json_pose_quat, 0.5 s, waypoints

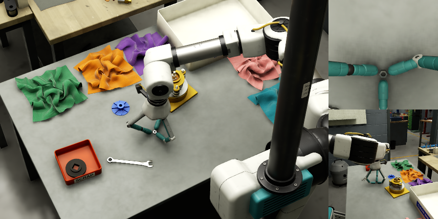R 524 17 -19, 0 0 -100, -27 -96 0, 18, tips 0 -16 167, 13 7 167, -13 8 167. Base. Camera -283 482 1468, 49 -30 -82, -45 -89 6
{"arm": {"position": [0.524, 0.017, -0.019], "rotation": [0.002, 0.991, -0.135, 0.000], "gripper": 0.018, "thumb": [0.000, -0.016, 0.167], "index": [0.013, 0.007, 0.167], "middle": [-0.013, 0.008, 0.167]}, "base": [0.000, 0.000, 0.000]}

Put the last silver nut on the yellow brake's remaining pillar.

{"arm": {"position": [0.523, 0.017, -0.022], "rotation": [0.001, 0.991, -0.135, 0.000], "gripper": 0.009, "thumb": [0.000, -0.011, 0.167], "index": [0.009, 0.005, 0.167], "middle": [-0.009, 0.005, 0.167]}}
